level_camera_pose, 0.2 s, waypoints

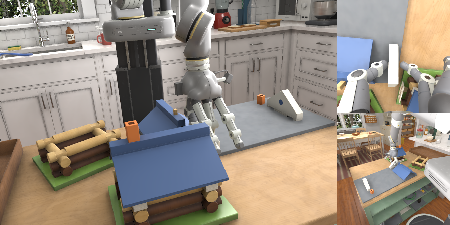R 64 341 699, 2 100 -4, 39 -5 -92, 34, tips 0 -29 176, 30 124 157, 0 28 178, -30 125 157. Base. Camera 410, -3 36 93, 100 7 0
R516585425502600496539495408034t500500500i500500500m500500500r500500500 B500500500

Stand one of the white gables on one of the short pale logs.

R516585425502600495539495408032t500502500m500498500
